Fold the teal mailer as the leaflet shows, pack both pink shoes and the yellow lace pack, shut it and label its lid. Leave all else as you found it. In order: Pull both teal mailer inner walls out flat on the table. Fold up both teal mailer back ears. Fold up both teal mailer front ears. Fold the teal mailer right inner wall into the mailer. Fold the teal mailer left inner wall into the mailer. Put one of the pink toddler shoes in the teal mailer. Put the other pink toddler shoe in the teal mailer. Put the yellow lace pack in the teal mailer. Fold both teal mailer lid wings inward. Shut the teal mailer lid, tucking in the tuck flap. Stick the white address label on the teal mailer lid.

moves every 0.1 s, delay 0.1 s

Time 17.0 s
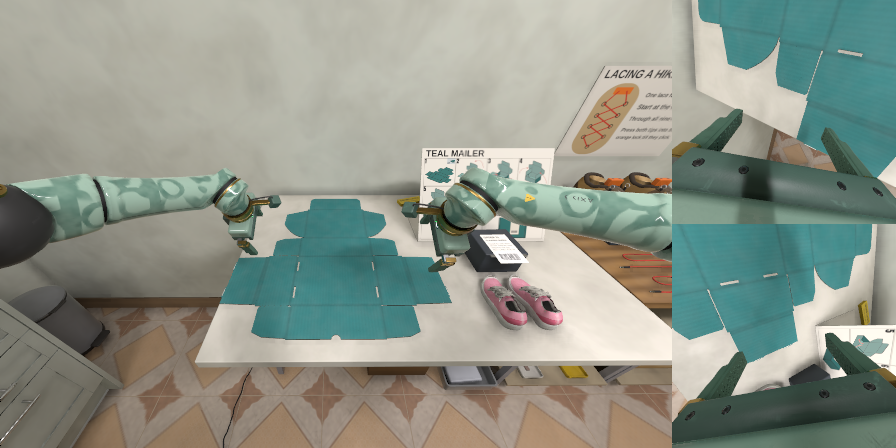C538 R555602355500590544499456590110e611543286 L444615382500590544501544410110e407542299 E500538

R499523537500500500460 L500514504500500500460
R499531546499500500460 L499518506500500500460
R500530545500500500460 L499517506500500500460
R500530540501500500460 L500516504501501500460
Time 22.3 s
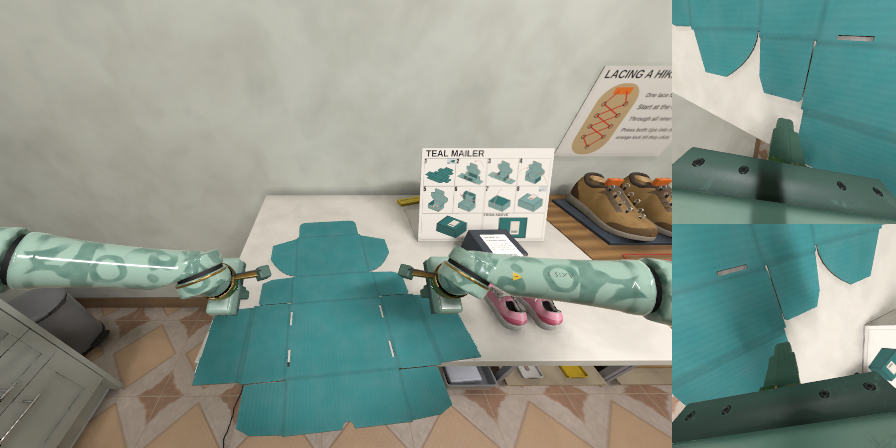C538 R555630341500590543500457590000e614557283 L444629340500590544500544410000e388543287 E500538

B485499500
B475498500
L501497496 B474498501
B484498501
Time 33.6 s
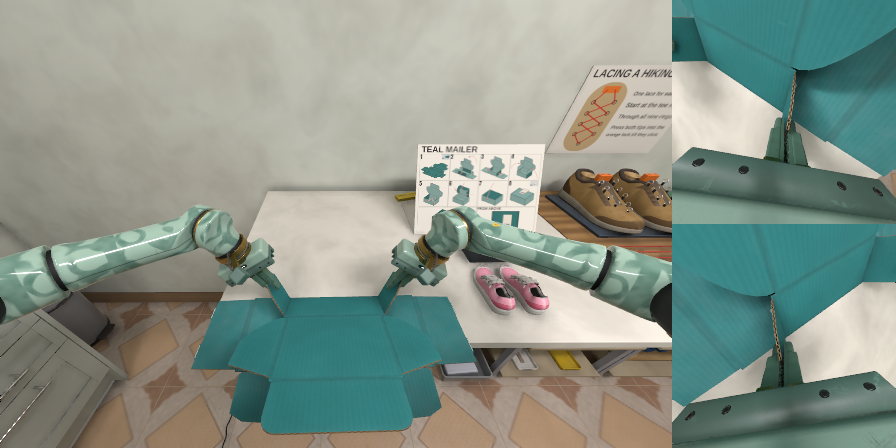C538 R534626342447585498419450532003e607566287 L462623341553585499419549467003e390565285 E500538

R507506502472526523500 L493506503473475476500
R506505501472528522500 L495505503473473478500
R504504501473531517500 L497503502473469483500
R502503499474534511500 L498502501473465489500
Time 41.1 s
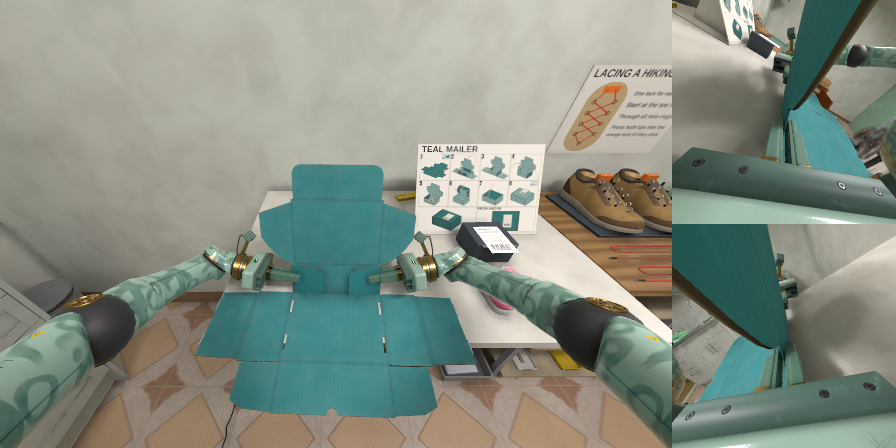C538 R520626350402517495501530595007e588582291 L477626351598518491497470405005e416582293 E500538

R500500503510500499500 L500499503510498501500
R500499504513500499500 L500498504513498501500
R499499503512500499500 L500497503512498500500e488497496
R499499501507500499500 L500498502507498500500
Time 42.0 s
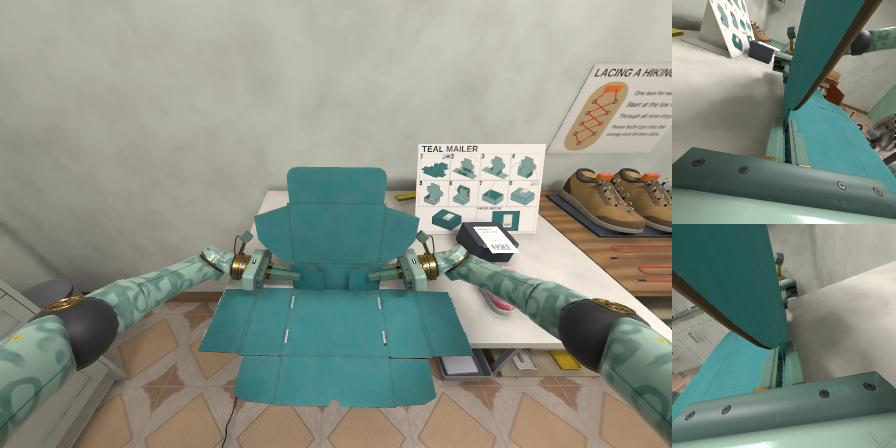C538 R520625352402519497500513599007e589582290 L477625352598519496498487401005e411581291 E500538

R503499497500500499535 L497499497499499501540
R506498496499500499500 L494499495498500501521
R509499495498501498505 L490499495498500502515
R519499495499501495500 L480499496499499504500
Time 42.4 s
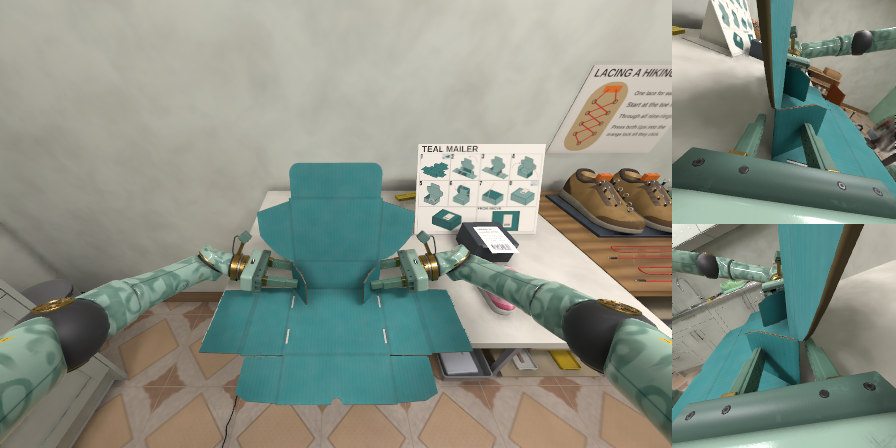C538 R522625350402520497500514599060e593581289 L475625351598520497500485401060e406580289 E500538

R530499496500502493500 L470499496500498507500
R535497495500502492500 L465498494500498508500
R535497491503500491500 L466497491502500509500
R530495483513489490500 L471494482513511509500
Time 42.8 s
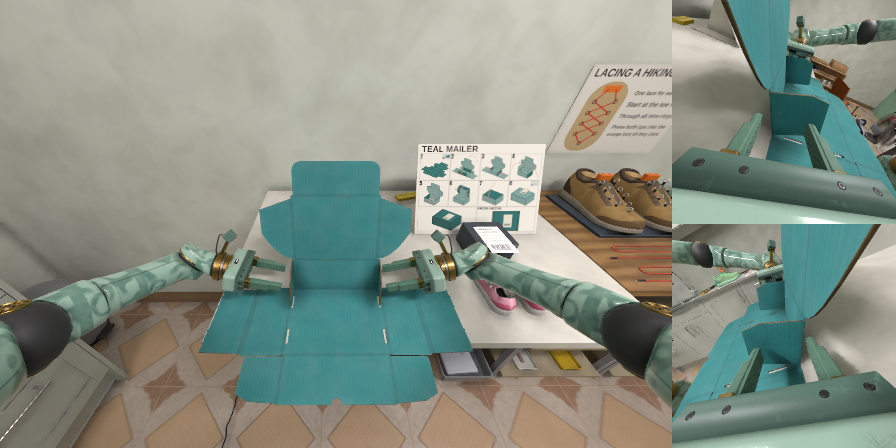C538 R534624348405530500504514599060e604576284 L463624349595530499503486401060e395575285 E500538

R524493474523478490500e517478497 L477492474523522510500
R519491469528472490500 L481492469528528511500
R517491466529471490500 L483491466529529511500
R516494463529470489500 L484493462529529511500
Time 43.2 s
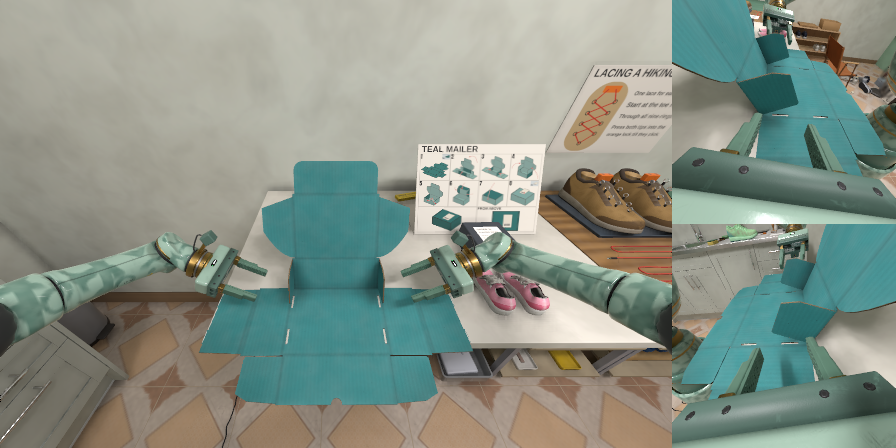C538 R544622337413547485474482595060e613567281 L453622338587547484473518405060e386567281 E500538

R515498461529471489505 L486498460529529511505
R511504461531475489500 L490505461531525511500
R506512462534480489500 L494512462533520511500e473485469
R501521460537486490500 L499520459536514510500
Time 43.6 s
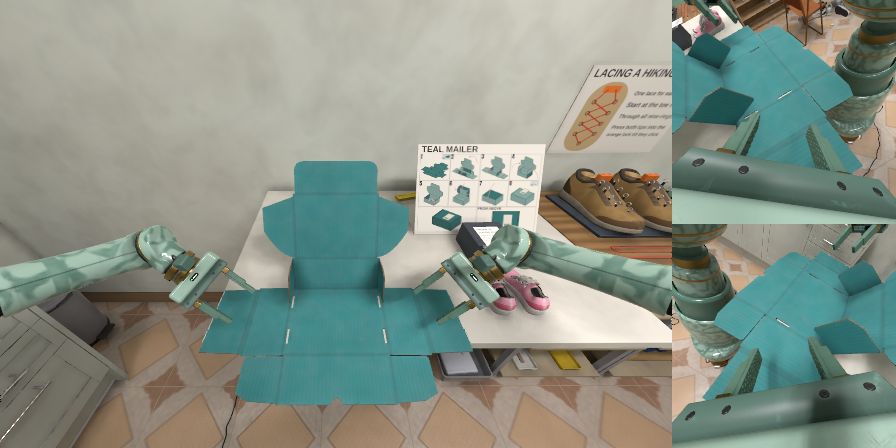C538 R550623321430568481438453562065e624560270 L448622322570568481438547437065e375560270 E500538

R497526458538490492500 L503526457538510509500
R495523461534493494500 L505524460534508507500
R494519466528494495500 L505520466528506505500
R495518470524495496500 L505519469524505504500
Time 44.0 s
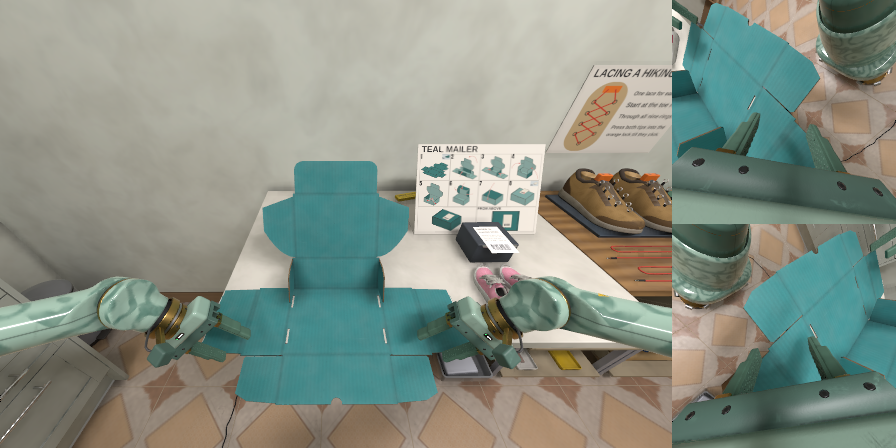C538 R549633305439579511425439524065e632559255 L449632306561579511424561476065e366559254 E500538

R496512480516497498500 L504512478516504502500
R498503491507498500500
L501500499
L500500501
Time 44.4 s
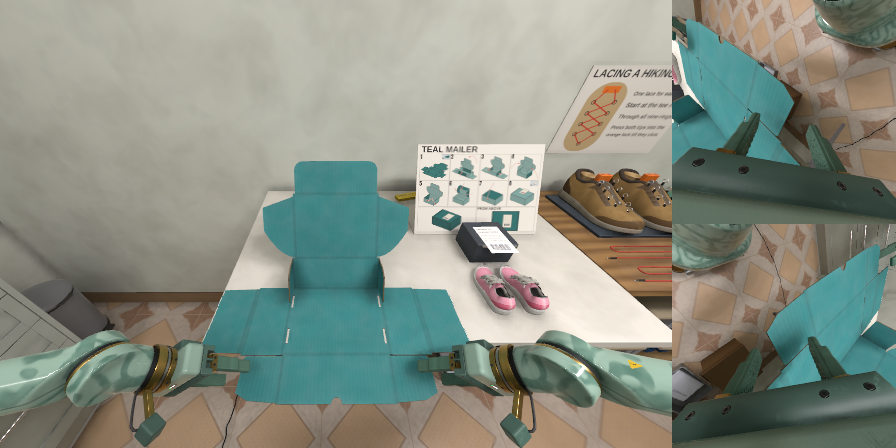C538 R547637298440577524423437508065e633560250 L450636299560577523422563491065e365559249 E500538

R499500500 L501500500
R488498503502501504500 L513499503502499497500
R475497508504501509460 L528497506504498492460
R474496507504500509460 L530496506504499491460
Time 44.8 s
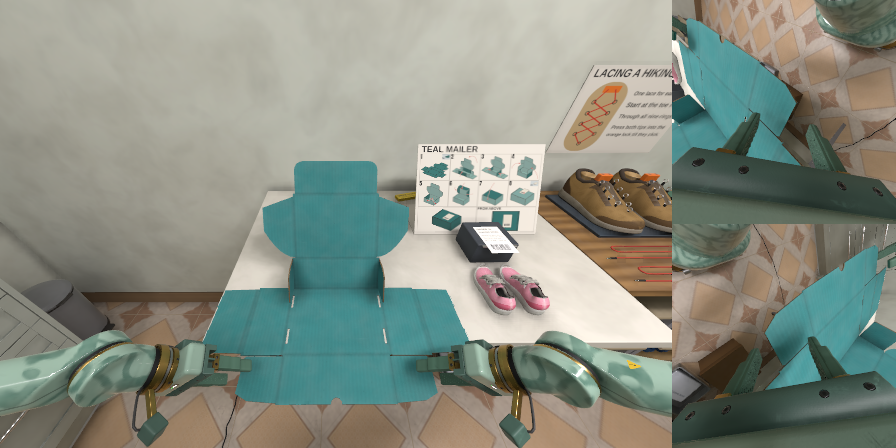C538 R544636299438574526425434508065e632563252 L454636300562575525425565492065e366562252 E500538

R481494503503500507460 L524494503503499493460
R488492500502501505490 L516492501503499495466
R495491500502501503478 L507491500502500497500
R499492500501500502500e502494500 L499495500500499499500
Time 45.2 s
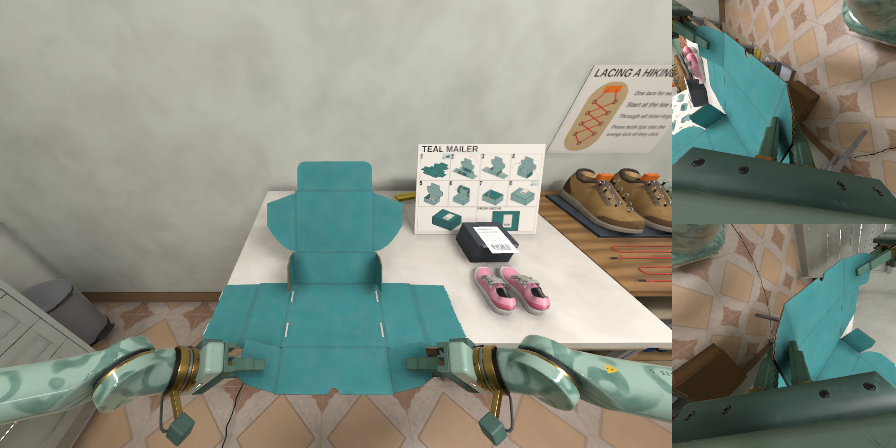C538 R537634301431567529432427505018e631565253 L463633301569566530432573495005e367565253 E500538

R500493501 L498495501500499499500
R504497501500501500500 L497495502
hold
R504500500499502499500
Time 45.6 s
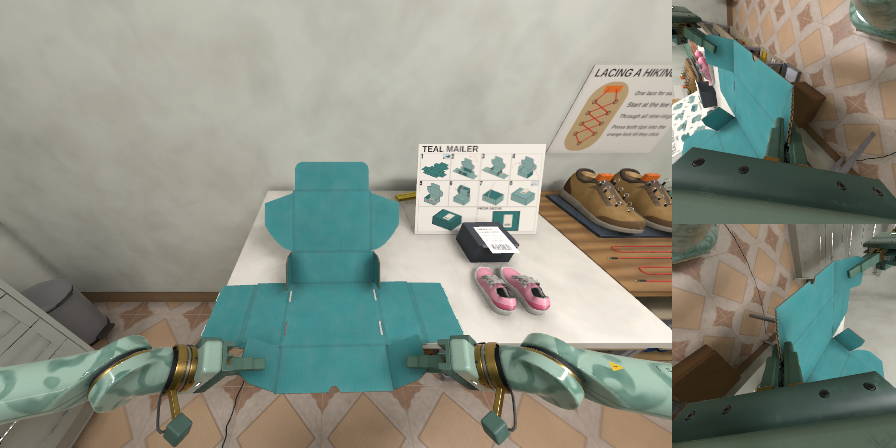C538 R536631301429564529434425503003e632563253 L464631301571565529433574496003e367564253 E500538

hold
L496499502499497500500
R504498499490503500500 L496497500490496499500
R504494496479504501500 L496495498480496498500
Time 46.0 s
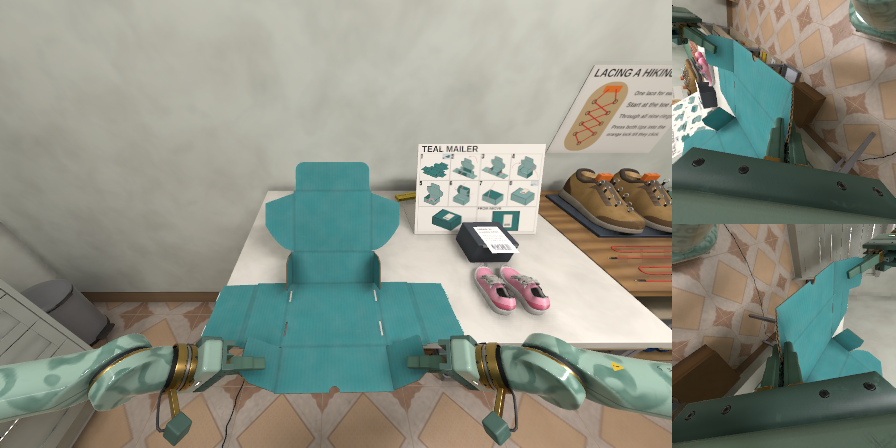C538 R536631300429564528434425504003e632562254 L464631300571565527434575495003e367563254 E500538

R503491495472504502500 L495493498473496498500
R503490495466504503500 L495492498468495496500
R504489496462506505500 L496492499464493494500
R504491501462510508500 L496493504463489492500
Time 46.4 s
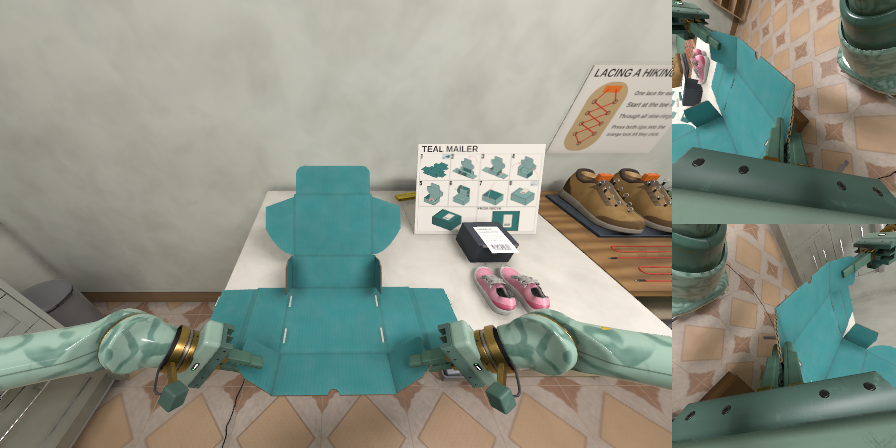C538 R536627299425566502439430537003e630560259 L463628299575566502439570462004e369561259 E500538

R504495507464514509500 L495496508464485491500
R504498509465517509500 L495498509465482491500
R504499508466520509500 L496500508467479492500
R504500506467522508500 L497501508468477493500
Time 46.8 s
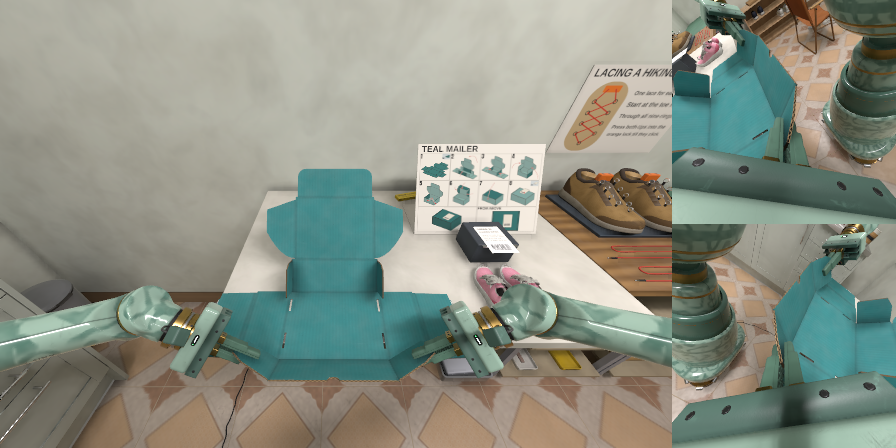C538 R538624301415550487460453579004e628564260 L462625301586550486460547421004e371566260 E500538

R503501506468523507500 L498501507468476494500
R501501506469524506500 L499501506468475494500
R500500506470524504500 L499501506469475496500
R499499505470524500500e504493495 L500500505469476499500
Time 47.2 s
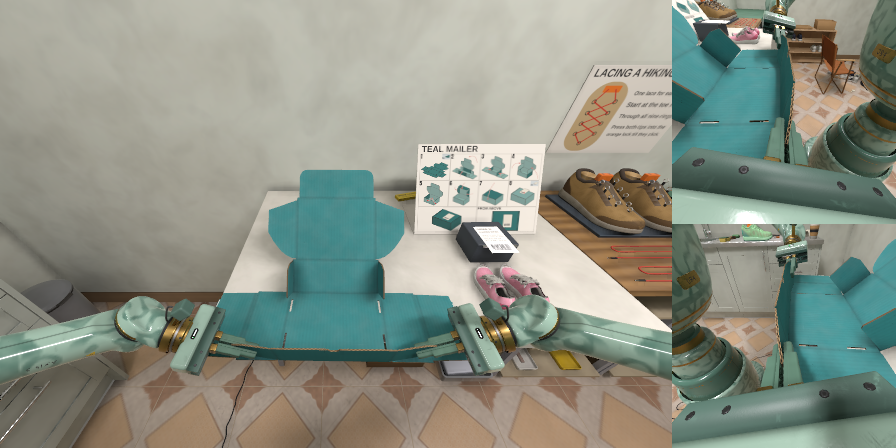C538 R539625304407537497495494600002e629566257 L461626305593537497495506400003e370568257 E500538

R499499506469524497500e504487499 L500500505469476503500
R498499506469524495500 L501500506468476505500
R497499506469523493500 L502500506469477506500
R496499506473520490500 L503499506473480509500
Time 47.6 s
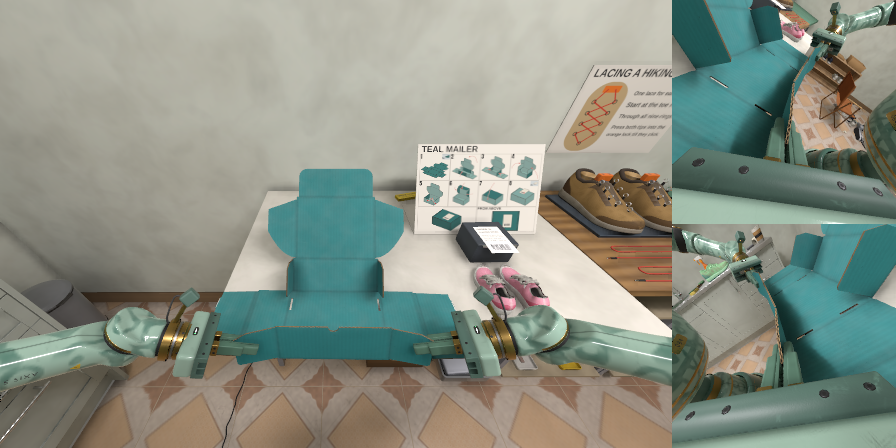C538 R538625307411544512530537588002e630560258 L461626307589544511530463412003e369563257 E500538

R495499506477518488500 L504499506476482511500e505469524
R495499505480515488500 L505499505479484511500e510460532
R495498504484511489500 L505499505483487510500e516460535
R495499503486509490500 L505499504486490509500
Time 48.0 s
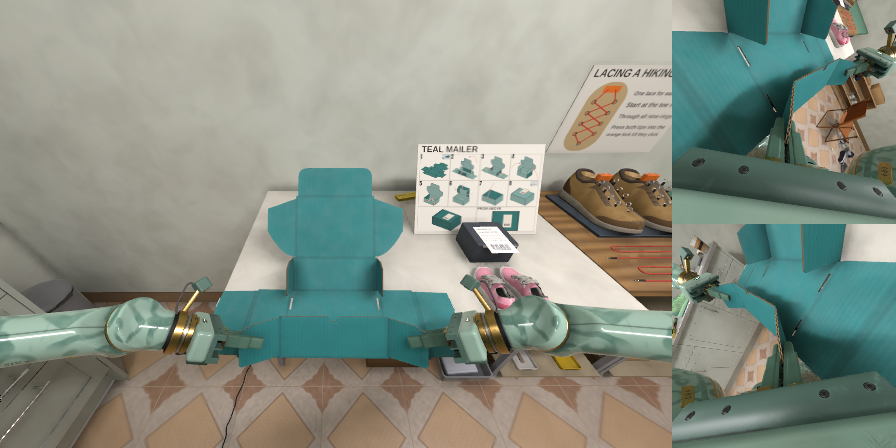C538 R536624309424563517558554561002e626544270 L462626309576563516557446438003e372547269 E500538

R496499502486509491500e477467528 L505499503486491508500
R495499502486508491500e481480520 L505499503486491508500e525469528
R494501502486508489500e480484520 L506500503486491511500e525477524
R494501503486508486500e477484521 L507500503486491513500e525480522
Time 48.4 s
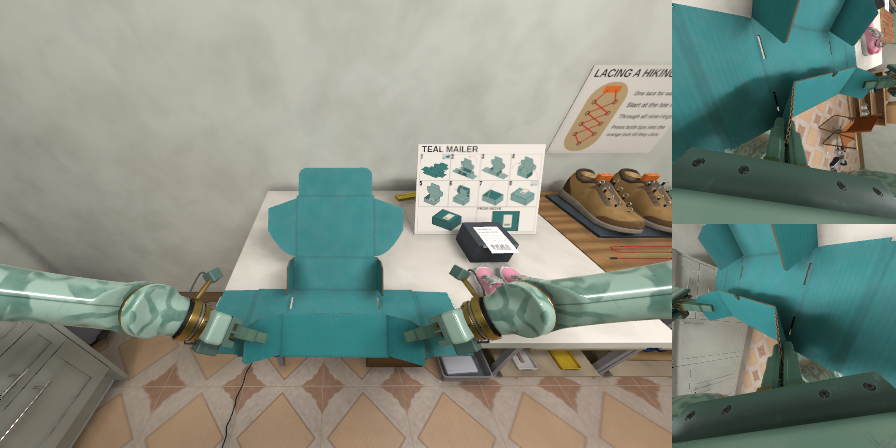C538 R535623311436576513573555541002e616531280 L463625311564576512572446458003e383533281 E500538

R493501503486508485500e476490521 L506501503485490514500e524486521
R492502504483509481500e473495524 L507502504482490518500e527493522
R491502506479511477500 L508503506478488523500
R494501502489504488500 L505502502488494511500e506519509
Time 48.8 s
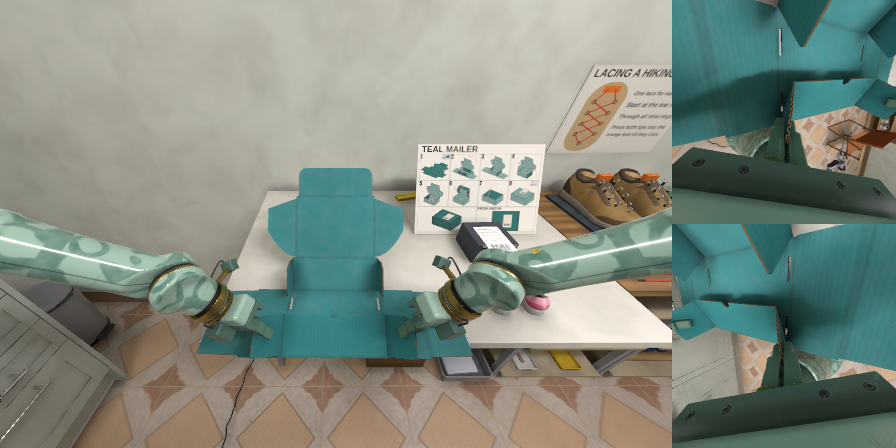C538 R533624313459591501590540518002e603527291 L466626313541591501590460481003e397527291 E500538

R502499494508493510500e543545474 L499500494507505490500e456545475
R507498486519482523500e573565449 L492499488518515477500e435555451
R513499485522475523500e554548449 L493499486521523477500e451544452
R510501487521469517500 L491501488521530483500
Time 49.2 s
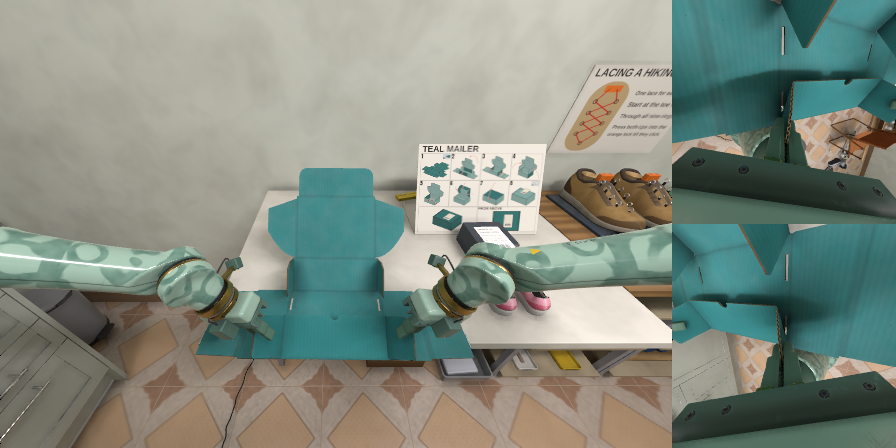C538 R534623311447585505581549533003e622544276 L464625311553584505581451467003e377545276 E500538

R509503490521467512500 L491503491521533488500
R509504492521465505500 L492504492521535495500
R508504492521463498500 L494504492521537502500
R506504495521462494500 L496504494521537507500
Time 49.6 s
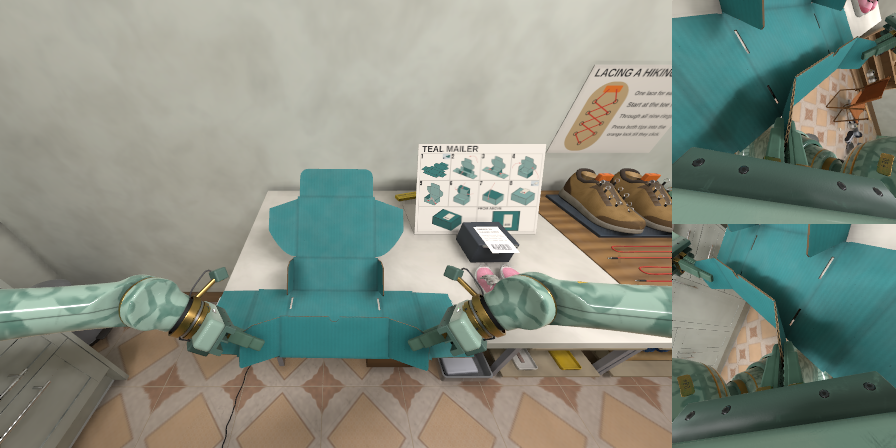C538 R538625306432574500546543578003e627550268 L461626307568573500546458422002e372552268 E500538

R504505499521463492500 L497504497520537509500
R501504502521463489500 L499503500519537511500e515488523
R499503505519463486500 L501502503518537513500
R497501508518463486500e475481532 L503501505516537515500
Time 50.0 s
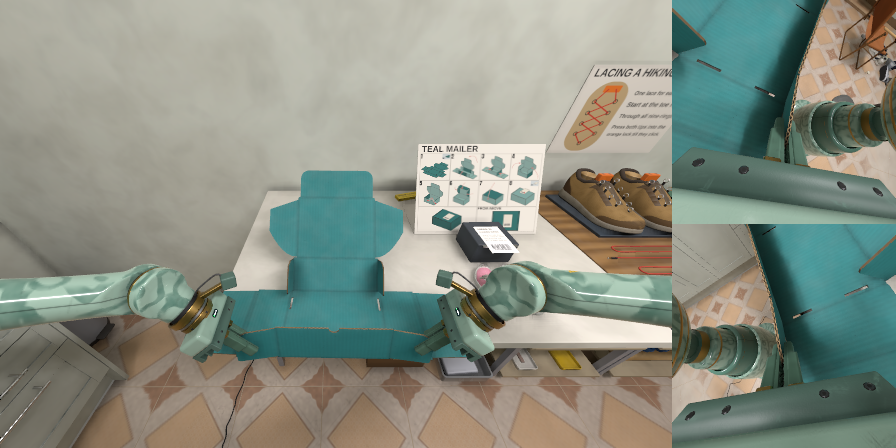C538 R540626306444582490501513599003e622547275 L459627307557582491501488401003e377548275 E500538

R495501510516463487500 L505502508515537514500
R493501512513463488500 L507501510512537513500
R490500514510462488500 L509500511509538512500
R487500513506461491500 L512500510507539510500
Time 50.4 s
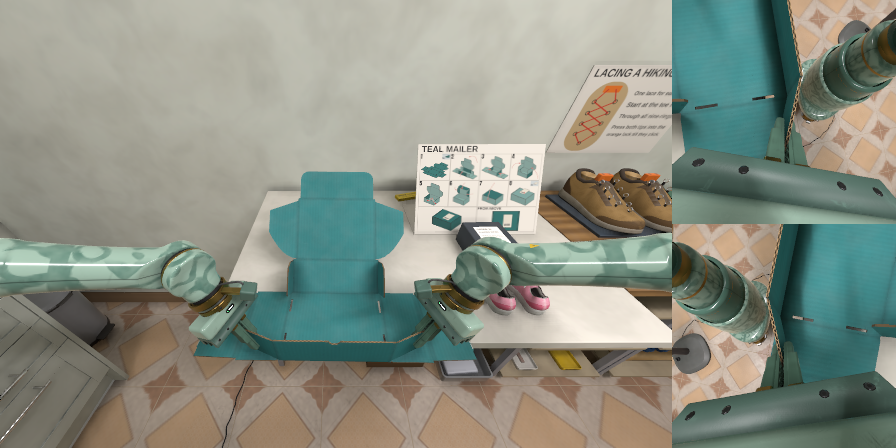C538 R539627310466593484449496586003e610541287 L460628310534592483449503414003e388543287 E500538

R484499511503461494500 L514500509504539507500
R482499508502460496500 L515500507502540505500
R481499507501460497500 L516499507502540503500e543490523
R481499507500460497500 L516499507501540502500e543492520
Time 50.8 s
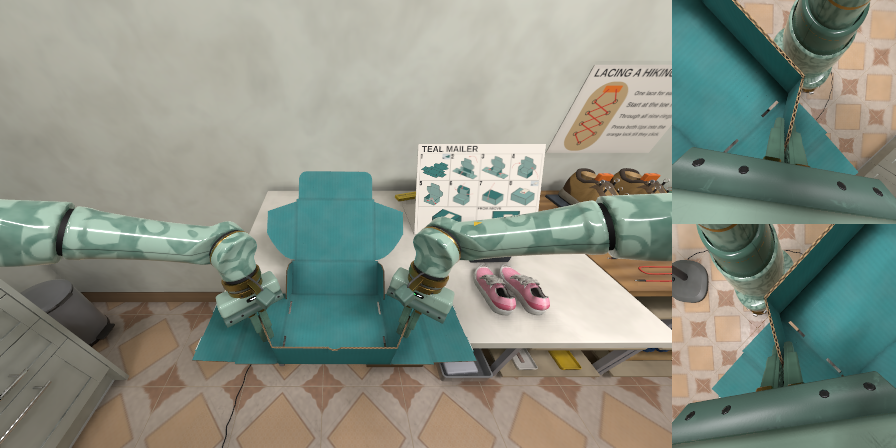C538 R533627315486595474409497541003e593538298 L465628313514595473409502459003e405539298 E500538

R482499508500460497500 L516498508502540502500
R491500505501480499500 L509498504502520501500
R505499500502510501500 L497498500503490499500
R514498495503530503500 L489497496504470496500
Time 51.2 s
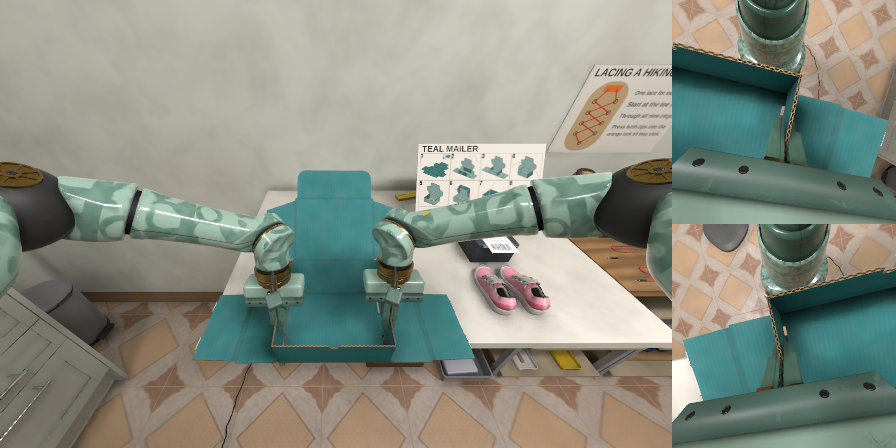C538 R528626317498596472400499504002e586537301 L469628315500596471400499497002e412538300 E500538

R516497492503535503500 L487497493504465495500
R515497490503535504500e540499479 L488497492503464495500
R514498489502535505500e540500476 L489498491503465495500
R510498492502527505500e529501481 L492498492502474496500
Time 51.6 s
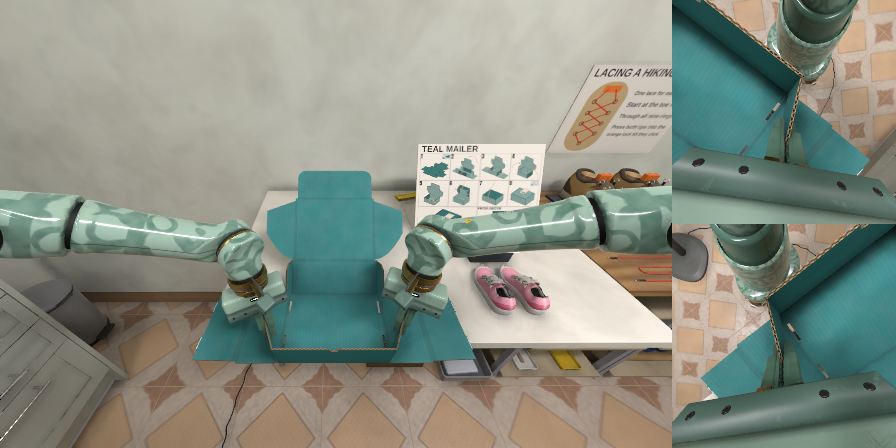C538 R535626314481596482415492552003e604538292 L464627313519596482415507448003e395539292 E500538

R504499496 L497499496501488498500
L500499500500497499500
hold
hold
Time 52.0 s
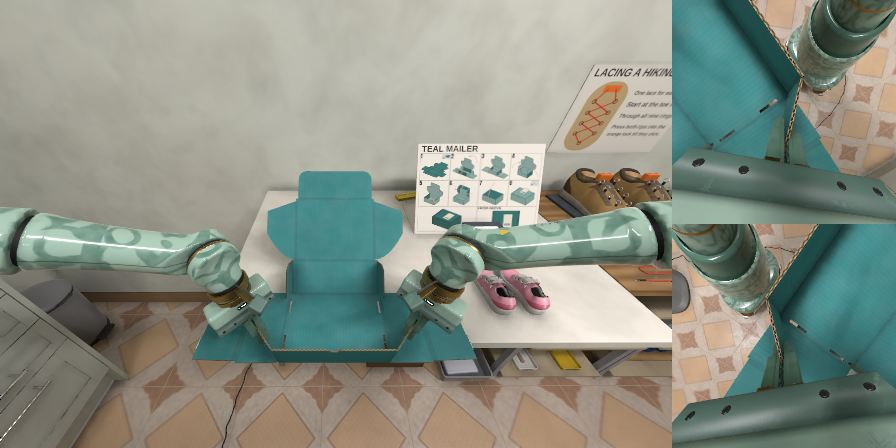C538 R537625312475596487425489566002e607538290 L462626311525596487425510434002e391539289 E500538

R499500499500501500526 L501499499500500500526
hold
R500500500500500500500 L500500501
R500500501
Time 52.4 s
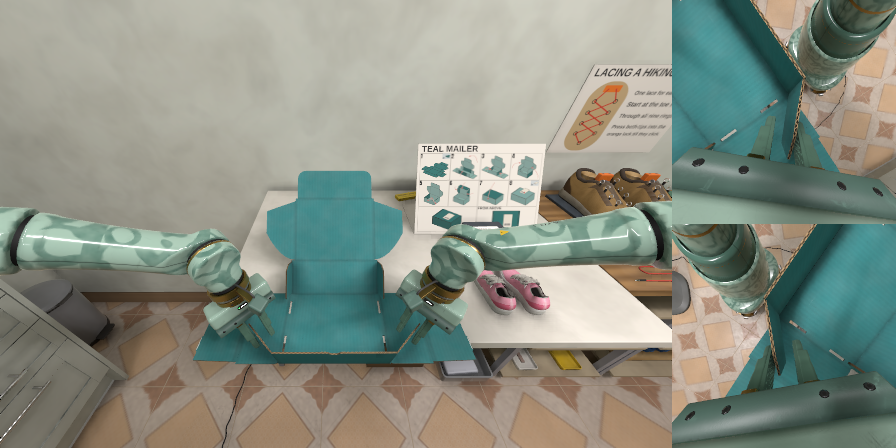C538 R536625312475596487426490566028e607538290 L462626311525596487425510434028e391539289 E500538

hold
R508498507500500501500 L491497508500499499500
R522495519498501503512 L477493520499498497512
R530495521496506505500 L469492523497495496500
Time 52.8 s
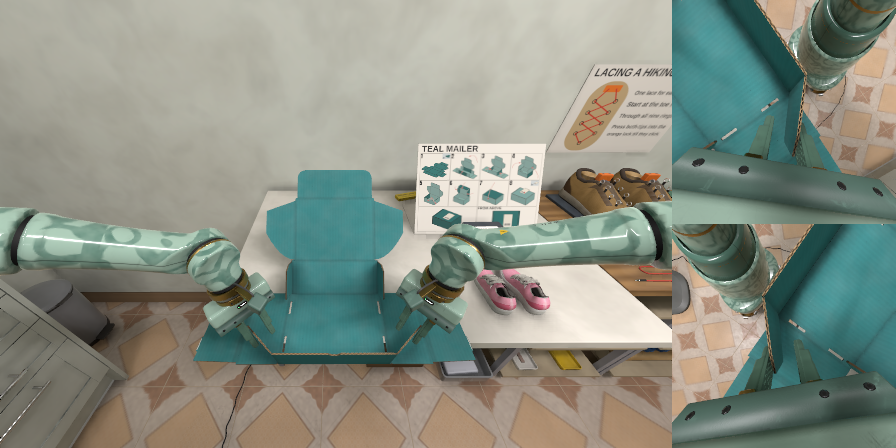C538 R539625315474596487426489566028e609538288 L460626314526596487426511433029e389539287 E500538

R530499512494513505500 L468494518495490495500
R527504496492521506500 L471500502492481494500
R523508481489530507540 L475507483489471493540
R517509471488533507500 L482510470488466493500e470510464
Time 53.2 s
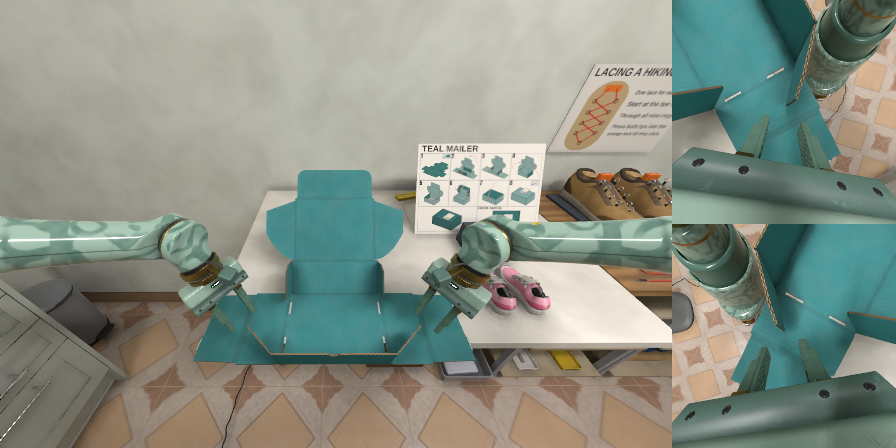C538 R551625317462591485445491583054e620543278 L447625318537592484443509418054e379543278 E500538

R509508468490533507500 L489509466489466493500
R499508467494529506500 L500507466492469494500
R488506465497525504500 L511506464496473495500
R486503473499518503500 L514503472499481497500e488509475
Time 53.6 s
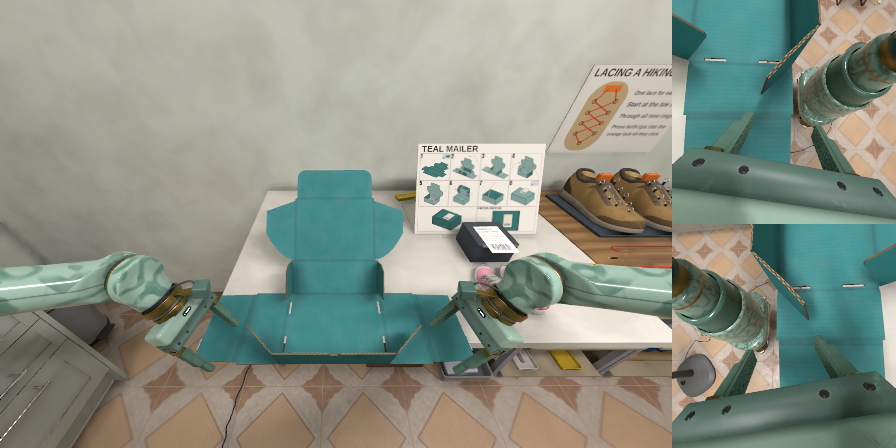C538 R553629304449586495488499599080e630547263 L444628305551586494488500401080e369547262 E500538

R492500488e505505489 L508500486e494507487
R499500498
hold
R500499500
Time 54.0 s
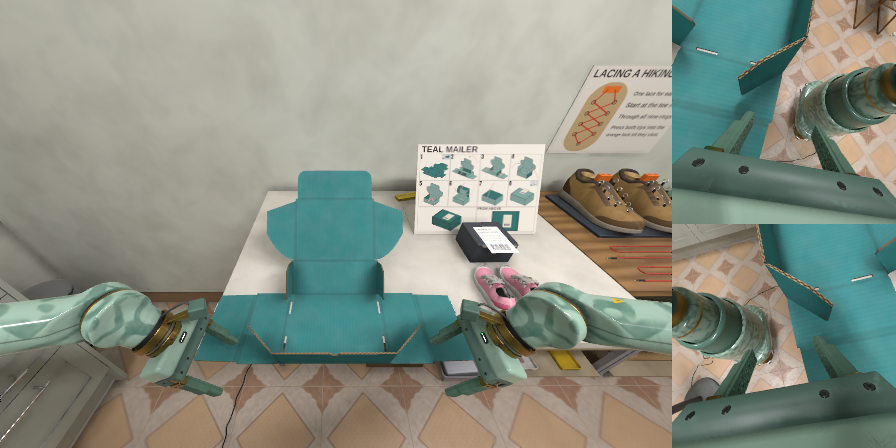C538 R550630299447585500500500600080e631549260 L447629299553585500500500400080e367549259 E500538

R500499499500500500500
R496499499 L504500500
R482500500 L518500500
R467500501 L533500499
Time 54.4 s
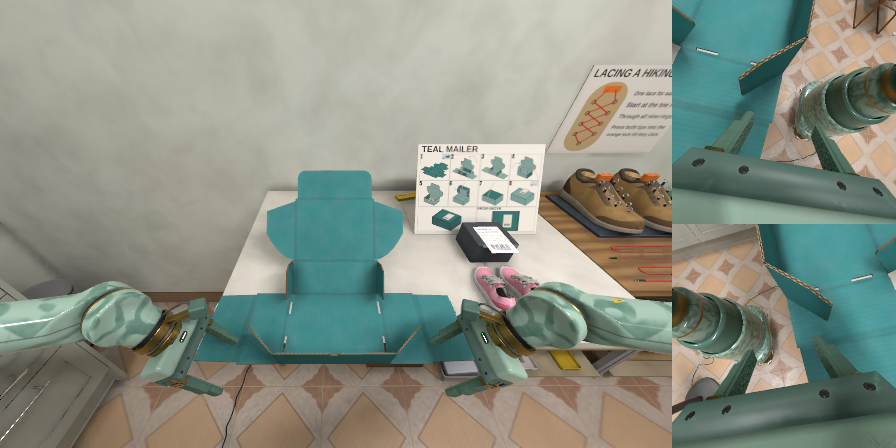C538 R549629299447585500500500600080e630549263 L448629300553585500500500400080e369549262 E500538

R460500502 L539500501
R460499503 L540499504
R461499506 L539499506
R461499507e473503532 L539499507
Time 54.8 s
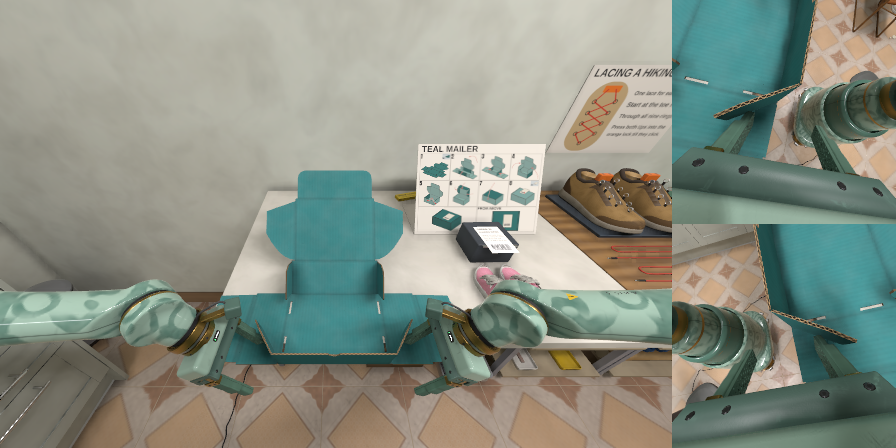C538 R533629300447585500500500600080e620551277 L465629301553585500500500400081e377551275 E500538

R460499507e471503531 L539500507
R464499506e472504526 L536499507
R479500503 L522500503
R493499500500500501500 L507499500
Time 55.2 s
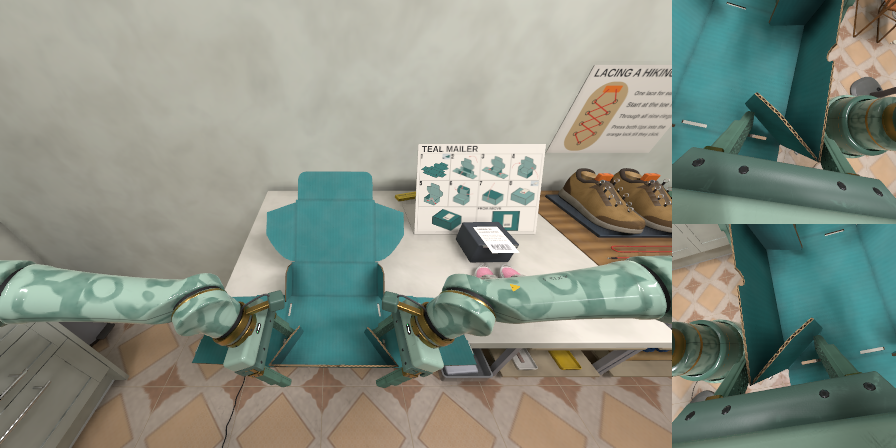C538 R517630303448585500500500600080e610552287 L480629303553585500500500400081e388553286 E500538

hold
R500499499500500500460 L499499499500500500460
R500500500500500500460 L500500501500500500460
R500500501500500500490 L500500501500500500460
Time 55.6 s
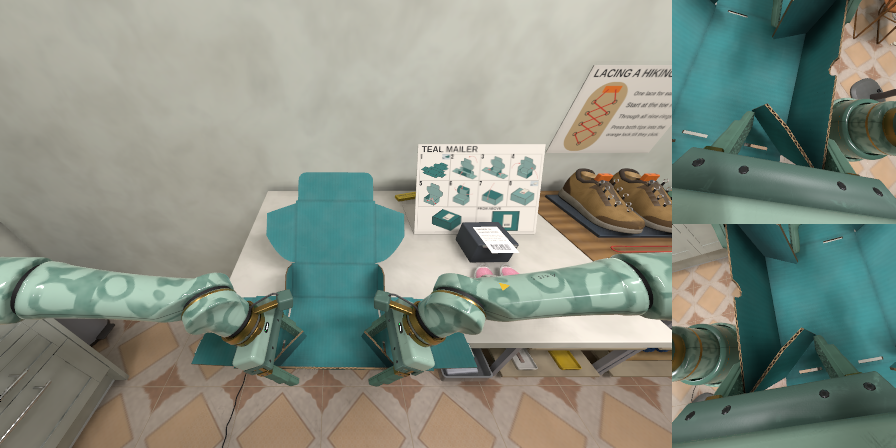C538 R516629303447585500500500600061e610552288 L481629304553585500500500400081e388553286 E500538

R501500500500500500490
R500499499500499500460 L500499499500500500460
R500500499500499500460 L500500499500500500460
R500500500500500500490 L500500499500500500464
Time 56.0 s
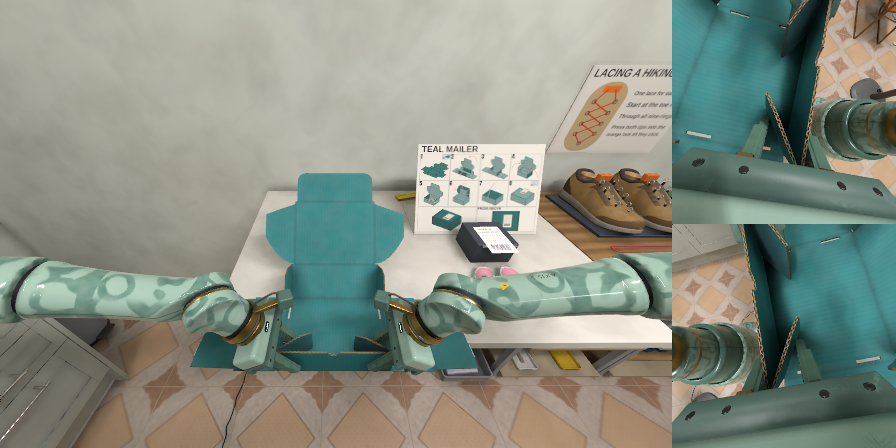C538 R517629303447585500499500600014e610552288 L481629304553585500500500400023e387553286 E500538

R500500499500500500495
R500499499500500500492
R500499499500500500486
hold
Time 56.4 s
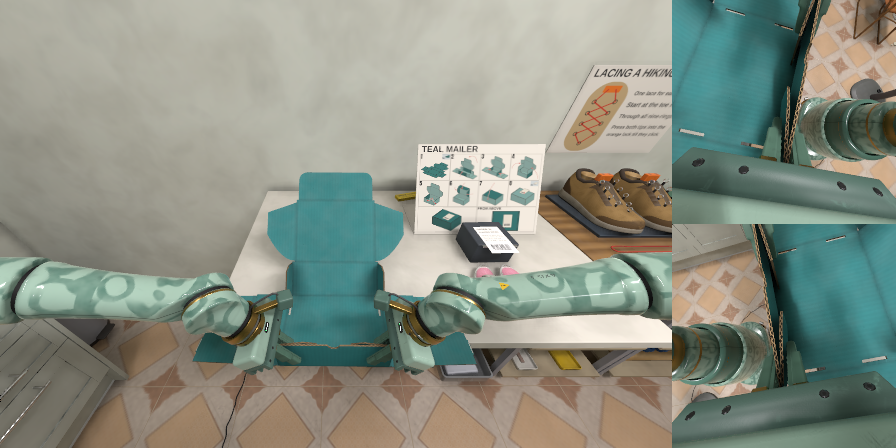C538 R517629303447585500500500600009e610552288 L481629304553585500500500400009e387553286 E500538

L500500500
hold
R499500500
hold
hold
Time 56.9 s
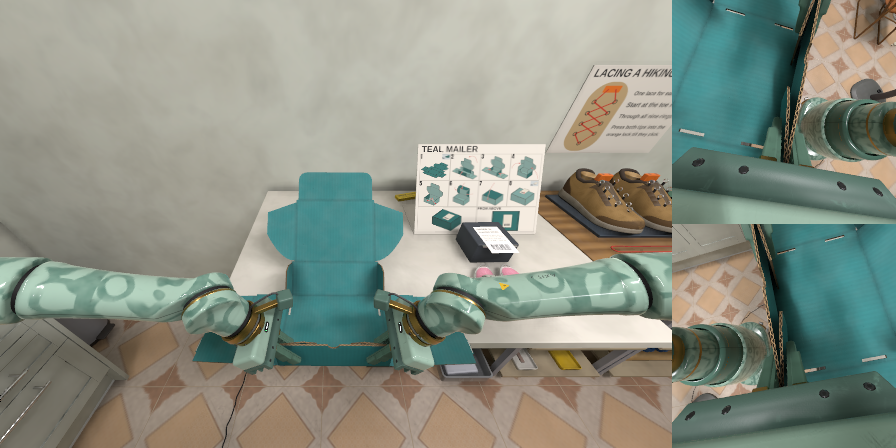C538 R516630303447585500501500600009e610553288 L481629304553585501501500400009e387553286 E500538

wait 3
L500499500500501500540
L499499501
L497499502
L495499502
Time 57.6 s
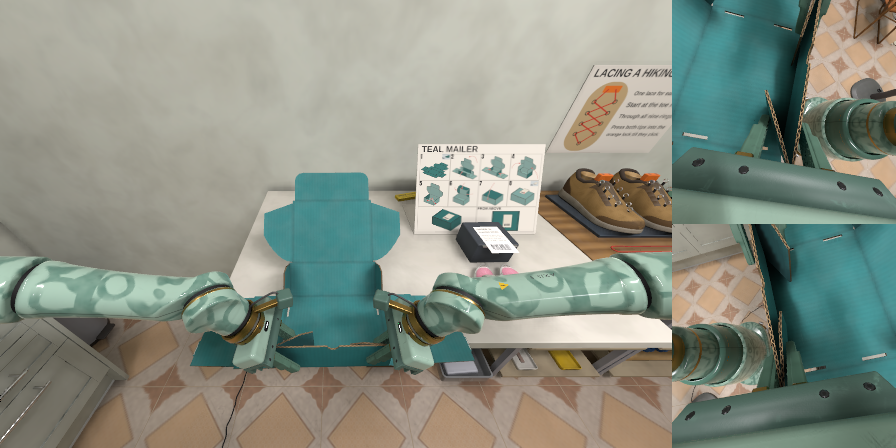C538 R516630303447585500500500600009e609552288 L480629304553585500500500400049e387553286 E500538

L491498502
L482497502e488492490
L472495501
L466491502500499501500
